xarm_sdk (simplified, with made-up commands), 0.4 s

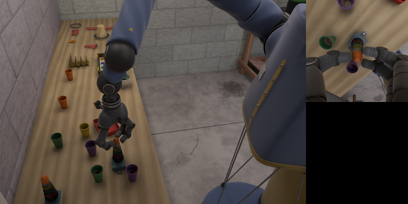R 661 169 876, 1 0 -100, -53 -85 0, 20, tips 0 -22 158, 15 20 160, -15 20 161. Camera 431 787 1556, 12 -79 -60, -99 -15 1
arm.set_servo_cartesian([661.3, 168.7, 875.9, 180.0, -0.5, -32.2])
arm.set_gripper_position(110)
arm.move_thumb(0.0, -21.9, 158.5)
arm.move_index(15.2, 20.4, 160.3)
arm.move_middle(-15.2, 20.1, 160.5)

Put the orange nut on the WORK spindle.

arm.set_servo_cartesian([659.7, 168.6, 876.6, 179.8, 0.0, 15.5])
arm.move_thumb(0.0, -21.7, 158.3)
arm.move_index(15.2, 20.5, 160.2)
arm.move_middle(-15.2, 20.2, 160.4)
